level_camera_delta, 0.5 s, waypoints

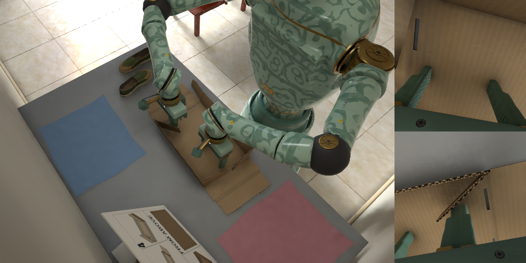R -61 886 577, 5 100 -7, -56 9 82, 0. L 70 911 473, 0 100 0, -58 0 81, 80. Base. Camera 926, 2 85 52, 100 -2 0

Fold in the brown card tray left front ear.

R498501496499500500500 L500508498500500500501 B500500500
